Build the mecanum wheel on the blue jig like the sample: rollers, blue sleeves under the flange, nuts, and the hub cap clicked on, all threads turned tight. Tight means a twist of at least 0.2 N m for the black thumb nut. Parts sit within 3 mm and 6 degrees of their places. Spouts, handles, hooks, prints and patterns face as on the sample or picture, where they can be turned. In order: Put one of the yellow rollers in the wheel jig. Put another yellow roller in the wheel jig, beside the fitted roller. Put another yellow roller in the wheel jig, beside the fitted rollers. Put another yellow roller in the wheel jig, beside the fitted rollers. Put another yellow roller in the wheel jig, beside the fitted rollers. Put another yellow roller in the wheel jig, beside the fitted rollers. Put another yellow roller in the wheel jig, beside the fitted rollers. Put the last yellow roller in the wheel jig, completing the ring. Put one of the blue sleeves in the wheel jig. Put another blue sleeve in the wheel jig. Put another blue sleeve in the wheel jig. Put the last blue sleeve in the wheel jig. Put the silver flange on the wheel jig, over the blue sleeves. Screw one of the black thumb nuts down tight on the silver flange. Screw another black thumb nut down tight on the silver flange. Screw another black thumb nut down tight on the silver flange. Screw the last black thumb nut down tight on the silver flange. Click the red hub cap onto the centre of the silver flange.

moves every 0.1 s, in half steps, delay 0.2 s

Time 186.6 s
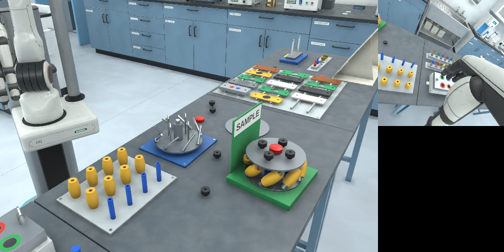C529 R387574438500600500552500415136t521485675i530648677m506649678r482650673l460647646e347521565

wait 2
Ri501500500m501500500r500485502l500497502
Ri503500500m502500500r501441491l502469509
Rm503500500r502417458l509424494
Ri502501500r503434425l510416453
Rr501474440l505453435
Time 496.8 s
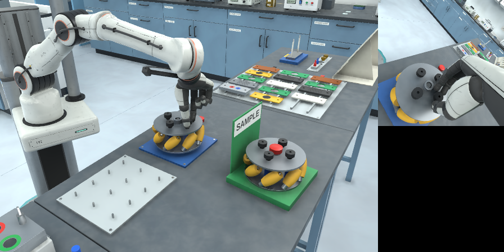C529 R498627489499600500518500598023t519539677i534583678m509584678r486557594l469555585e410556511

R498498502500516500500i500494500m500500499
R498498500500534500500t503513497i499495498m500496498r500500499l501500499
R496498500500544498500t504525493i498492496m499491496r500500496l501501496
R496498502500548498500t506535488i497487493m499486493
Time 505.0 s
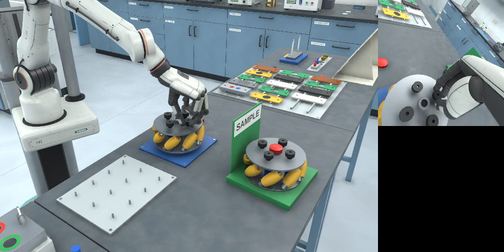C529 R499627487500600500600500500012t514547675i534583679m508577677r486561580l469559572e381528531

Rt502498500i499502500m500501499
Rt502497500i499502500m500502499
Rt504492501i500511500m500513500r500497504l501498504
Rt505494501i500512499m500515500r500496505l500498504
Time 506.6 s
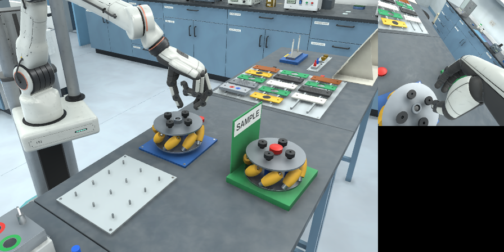C529 R498611488499600500600501499031t521540677i534593678m508593678r486557593l469556584e377526533

R496498500
hold
hold
R496498500
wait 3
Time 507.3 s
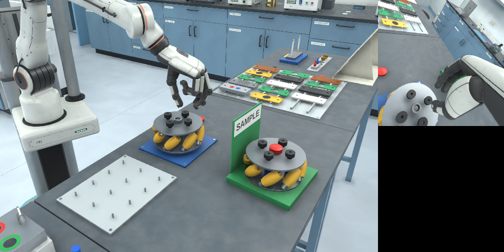C529 R498611487499600500600501499031t521540677i534593678m508593678r486557593l470555584e377526533

Rt500498500i499503501m500499499
Rt500487502i498516503m499488492
Rt500469503i496531503m499470466
Rt500454500i493540500m500470443
Rt501464497i491532496m502487445
Rt501476495i492521494m501498471
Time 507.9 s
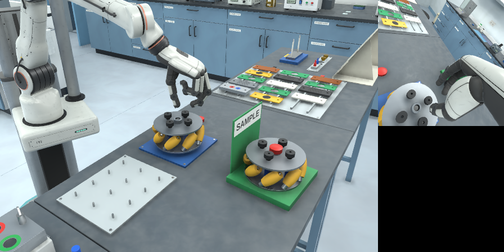C529 R498611487499600500600501499047t521525679i532612681m507575663r486557593l470555584e377526533

Rm501500491
Ri498505499m500501495
Ri500502500
hold
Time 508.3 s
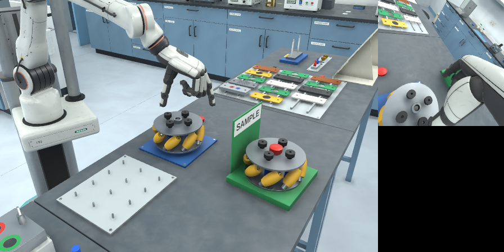C529 R498611487499600500600501499097t522486675i522647676m509560610r486557593l470555584e377526533

hold
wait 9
R499496512500498500500t500512502i500488502
R502496524500496500500t500517502i500482502
R504496534500494500500t500515501i500485501
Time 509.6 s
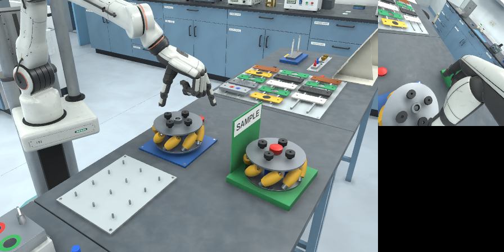C529 R498611487499600500600501499100t522484675i522649676m509562606r486557593l470555584e377526533

R505498540500490500500t500511500i500489500
R507504550500488498500t499511500i499489500
R510508557500488498500t500512500i500489500
R508514556500488500500t500511500i500489500
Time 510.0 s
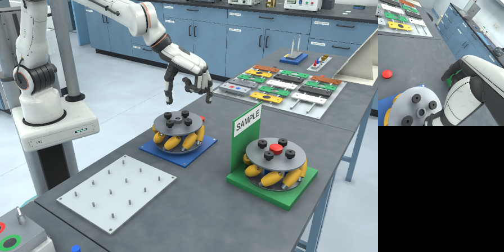C529 R500611494499600500600501504071t522503677i522628678m509562606r486557593l470555584e377525535

R508520556500488500500t500509500i500489500
R508524556502488500500t500509500i500488500
R508524554502488500500t500509500i500488500
R508528552502488498500t500509500i500494500
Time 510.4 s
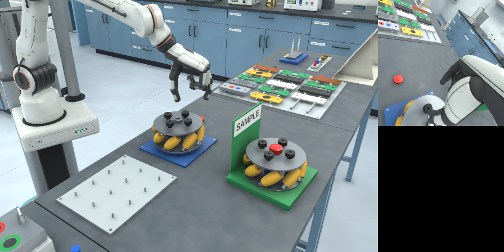C529 R502614506499600499599501513049t521517677i521613678m509562606r486557593l470555584e378525537

R508528552500490498500t500510500i500495500
R508528552500490500500t500505499i500491499m500500499r500500499l500500499
R508530552502488500500t500501500i500497500m500499500r500500501l500500501
R507534550502488498500t500501500i500498500m500500501l500500501
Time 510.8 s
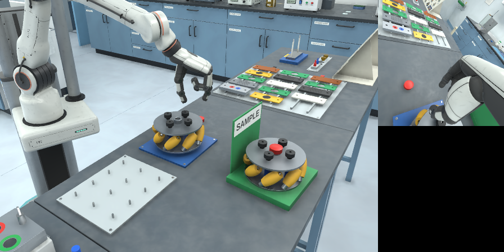C529 R505621518500600500598501522032t521529677i522603678m509562605r486557593l470555584e380526538

R507536548500490498500t500502500i500502500m500500501r500500501
R507536546500492500500
R507540544502492500500
R505542538502492498500
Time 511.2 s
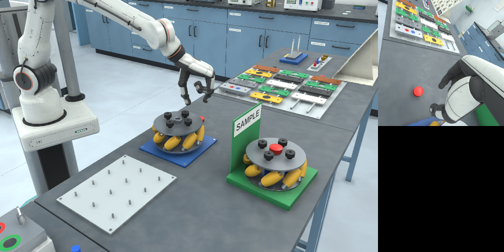C529 R507628529500600499595501530027t521532677i522599678m509561606r486557594l470555585e384527540

R504540534502492498500i499500500
R502538524
R501534512500498498500
R498526504
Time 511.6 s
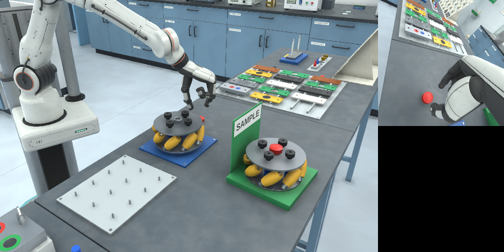C529 R509637537499600500593500536027t522533676i522600678m509562606r486557594l470555585e388529541

R498518502
hold
hold
R498496498500500500500
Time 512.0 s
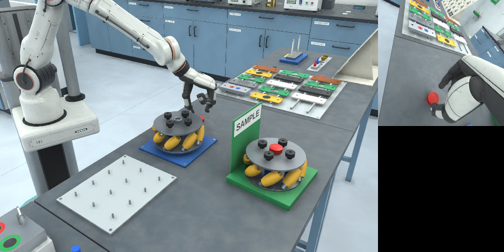C529 R509644539500600500593500537027t522533676i521600678m509562606r486557594l470555585e391530541

hold
R498498500
hold
hold
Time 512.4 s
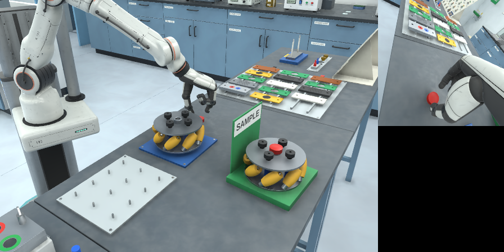C529 R509644539500600500593500537027t522533676i521600678m509562606r486557594l470555585e391530540

hold
R500498500
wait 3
R496516500
R498532500
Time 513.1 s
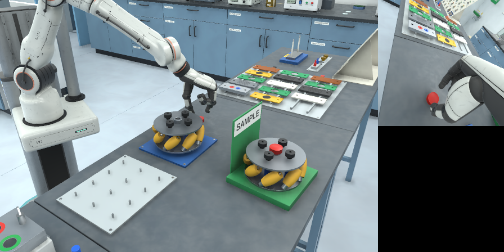C529 R510644539500600500593500537027t522533676i521600678m509562606r486557594l470555585e391531540

R498536500
R498528500
R498514500
R498504500
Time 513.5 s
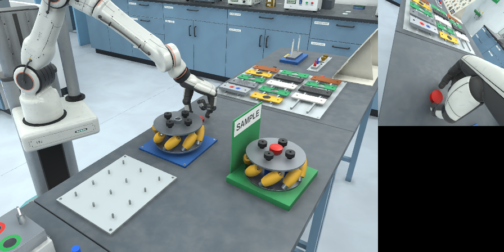C529 R510650539500600500593500537027t522533676i521600678m509562606r486557594l470555585e394532540

Ri500501500
hold
Rt500502500i500498500
Rt500504500i500496500
Rt500505500
Rt500504500i500496500
Rt500504500i500496500
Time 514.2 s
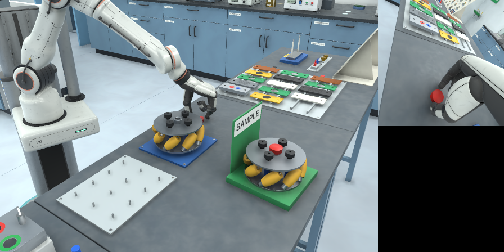C529 R510651539500600500593500537025t522534677i522599678m509562606r486557594l470555585e394532540

Rt500504500i500495500
Rt500504500i500495500
Rt500504500i500494500
Rt500502499i500496499r500500499l501500499
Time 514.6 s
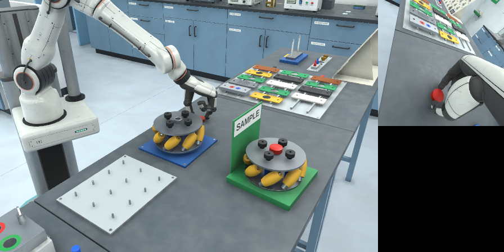C529 R510651539500600500593500537018t522539677i522596678m509561606r486557594l470555585e394532540

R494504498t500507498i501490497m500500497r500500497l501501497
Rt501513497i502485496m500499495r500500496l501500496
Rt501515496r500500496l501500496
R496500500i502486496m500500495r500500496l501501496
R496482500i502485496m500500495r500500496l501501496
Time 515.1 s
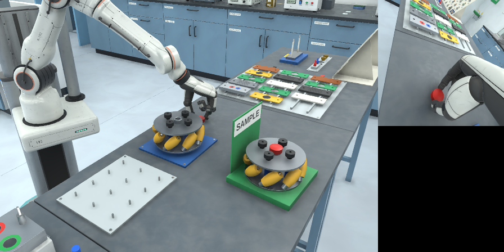C529 R510651539500600500593500537016t522540676i522593678m509561603r486557591l470556582e394532540

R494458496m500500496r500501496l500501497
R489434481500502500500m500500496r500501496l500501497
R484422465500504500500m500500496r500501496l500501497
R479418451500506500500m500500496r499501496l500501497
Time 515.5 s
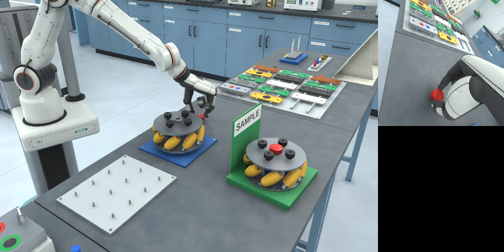C529 R509647539500600500593500537015t522541676i522593678m509561597r486557586l470557577e392531540

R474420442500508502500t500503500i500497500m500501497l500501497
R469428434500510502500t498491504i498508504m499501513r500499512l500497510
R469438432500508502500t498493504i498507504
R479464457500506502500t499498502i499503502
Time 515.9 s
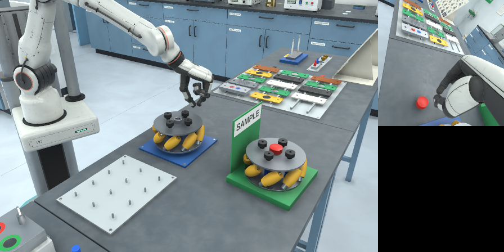C529 R505631529501600500595499533000t523555673i524578674m509561591r486558581l469558573e383527540

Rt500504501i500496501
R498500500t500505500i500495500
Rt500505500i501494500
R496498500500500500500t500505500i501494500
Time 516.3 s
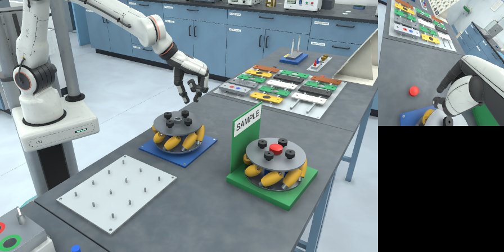C529 R501623520500600501596500528001t521550676i522584678m508562605r486557594l469555584e378525539

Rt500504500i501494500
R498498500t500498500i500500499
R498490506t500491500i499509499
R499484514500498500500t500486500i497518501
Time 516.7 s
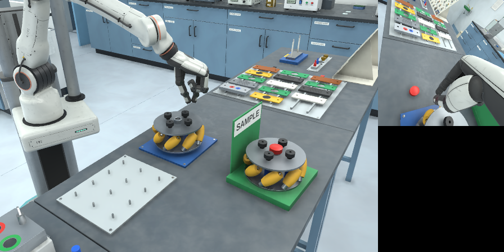C529 R501623520500600500596500528000t521556677i523576679m508562605r486557594l469555584e378525539

R502512532500494500500t500484500i498518500
R505558550500490500500t500485500i499515500
R506584558500490500500t500491500
R504582554500490498500
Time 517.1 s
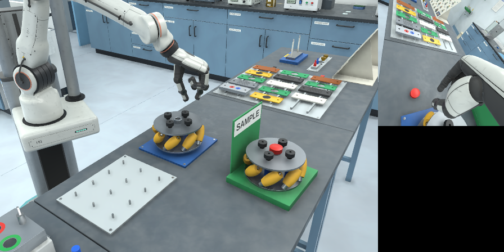C529 R502622524500600500595500530013t521542677i522591679m508562606r486557594l469555584e379525539

R500568536
R499554516
R498528502500500498500
R498510500
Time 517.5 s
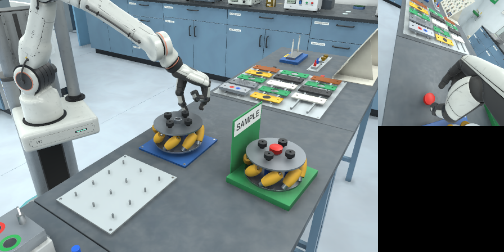C529 R503640535499600500593501537026t521533677i522600678m508562606r486557594l469555584e385528540

hold
hold
R498514500
R498532502
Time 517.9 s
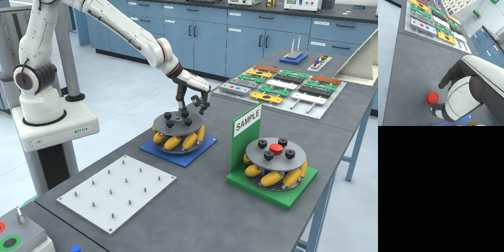C529 R503644535500600500593500537026t521533677i522600678m508562606r486557594l469555584e387529540

R498538500
R500528500
R498516500
hold
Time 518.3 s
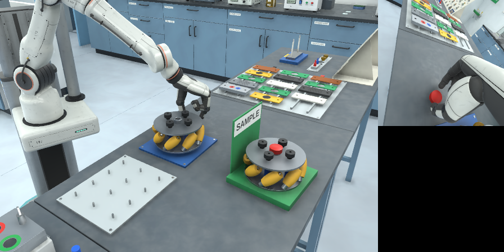C529 R504649535500600500593500537026t521533677i522600678m508562606r486557594l469555584e389530539

hold
Rt500504500i499497500
Rt500506500i499495500
Ri500494500
Rt500505500i500493500
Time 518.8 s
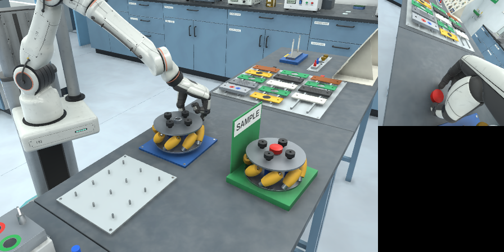C529 R504651535500600500593500537026t521534677i522599678m508562605r486557594l469555584e390530539

Rt500504500i500493500
Rt500504500i500492499
Rt500502499
R496504498500498502500t501508498i502489497m500500497r500500497l501501498
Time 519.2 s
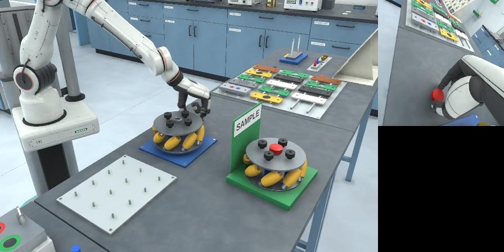C529 R504651535501600500593499537017t521540677i521596679m509562605r486557594l469555584e390530539

Rt501514496i502484495m500500495r500500496l501501496
Rt501515496i502484495r500500496
R496498500i502485496m500500495r500500496l501501496
R496482500m500500496r500500496l501501497
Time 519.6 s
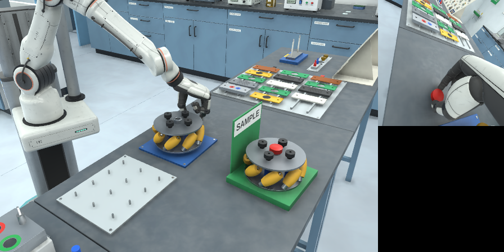C529 R504651535500600500593499537016t522540677i522593678m509562602r486557591l470556582e391530539

R496458496500502500500t501515496m500500496r500500496l501501497
R493430484m500500496r500501496l500501497
R488418471500504500500m500500496r499501496l500501497
R485412461500506500500m500500496r499501496l500501497
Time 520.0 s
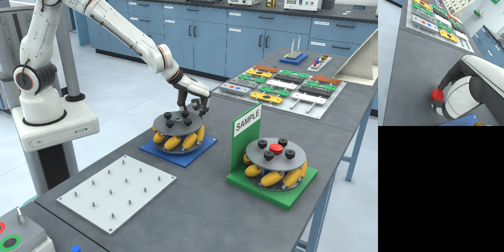C529 R504647535500600500593500537015t522541676i522593678m509562597r486557586l470557578e388529539

R483412455500506502500m500501496r499501497l500501497
R480420445500508502500
R477426433500510502500m500501498r500502498l500501499
R473434428500510502500
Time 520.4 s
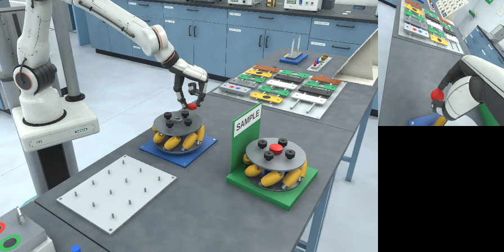C529 R501629527501600500594499533016t522541676i521593678m509563591r486558582l469559574e380526540

R473442422500512502500
R470458416500512502500r499502499
R470476414498512502500
R473510424498512502500
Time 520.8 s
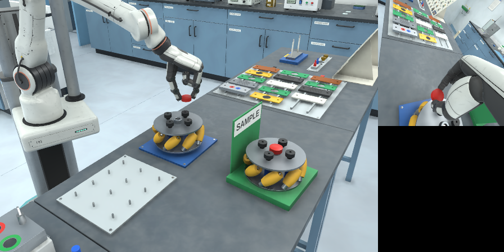C529 R496615512500600501597500526016t522541676i521593678m509564589r486560580l469560572e373524538

R478538439498510500500
R485548463
R493538486
R496520498
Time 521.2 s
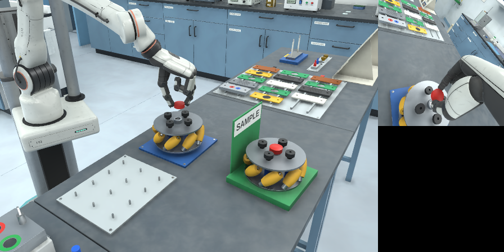C529 R490617496500600501598500517016t522541676i521593678m509564589r485561579l469560572e373524535

hold
R498496502500500500500
hold
hold
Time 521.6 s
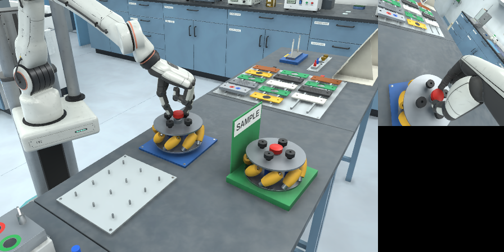C529 R490622494500600500599500517016t522541676i521593678m509564589r485561579l469560572e374525534

R496508500
R494518498500502500500
R494520498
R496514500
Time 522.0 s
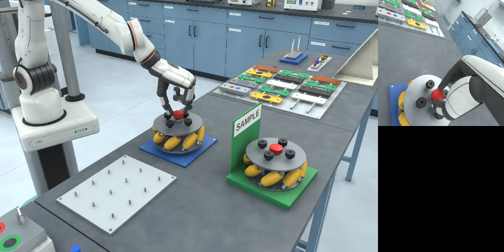C529 R490623494500600500599500517016t522541676i521593678m509564589r485561579l469560572e374525534

hold
R498502500
hold
hold
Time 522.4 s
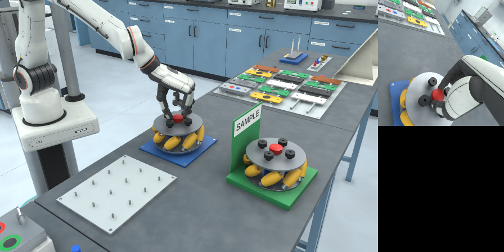C529 R489626494499600500599500516016t522541676i521593678m509564589r485561579l469560572e375525534

R498502500t501519495i503482495
R498504500t502528491i504472491m500500501
R498508500t502531490i505470490
R496510500m500501500
R496514500
R498520502
R498524502
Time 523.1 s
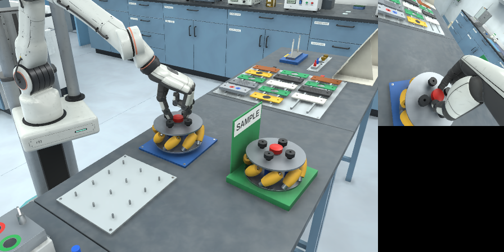C529 R489626494500600500599500516015t522541676i522592678m509564590r485561579l469560572e375525534

R498526502t503530490i504470489
R498528502
R498530500
R496528500
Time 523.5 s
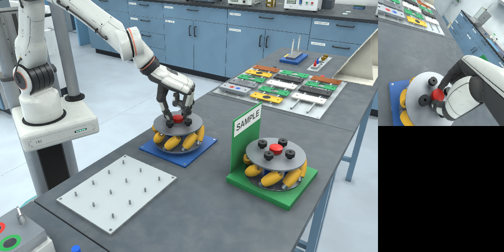C529 R489627494500600500599500516016t521541676i522592678m509564589r485561579l469560572e375525533

hold
hold
R496518500
R496508500
R496502500
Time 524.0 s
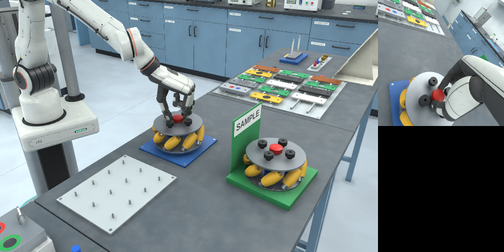C529 R490627494500600500599500516016t521540676i522591677m509564589r485561579l469560572e375525533

R496496500
R496496500
R496496500
hold
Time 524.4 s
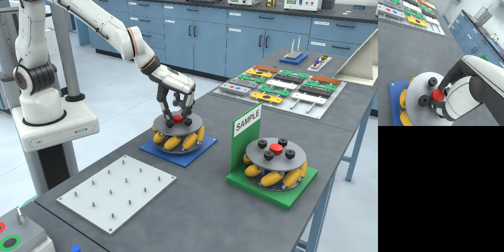C529 R490627494500600500599500516016t521540676i521591677m509564589r485561579l469560572e375525533

hold
R496498500t501516496i502485496
Rt500499500i500499500
Ri500501500
R496496500t500498500i500501500
R496480500t500498500i500501500
R496460500t500497500i500501500
R494442502t500492500i500508500m500497504r500497504l501497503
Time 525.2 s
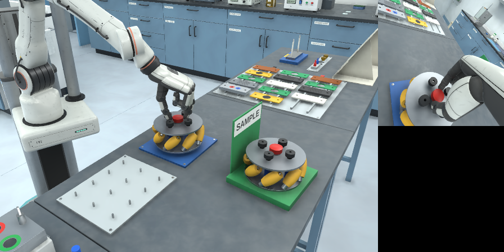C529 R489626494499600500599500516020t521538676i521594678m509564589r485561579l469560572e375525534

R490436505t500488500i500514500m500499505r501496505l500498504
R482430507t500484500i500518500m500498511r500498508l501498508
R475422512t500486500i500514500m500499510r500499506l501499505
R469420514i500508500m500500508
